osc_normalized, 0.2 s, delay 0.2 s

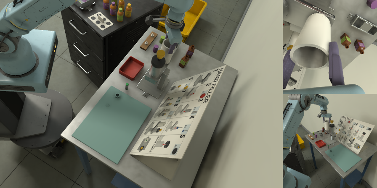R 692 21 1038, 0 0 -100, -14 99 0, 55. Base. Camera 480 -621 1689, 13 50 -86, 99 -2 14

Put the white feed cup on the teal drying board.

[-0.046, -0.050, 0.001, 0.003, -0.005, 0.634, -0.21, 0.000, 0.000, 0.000]
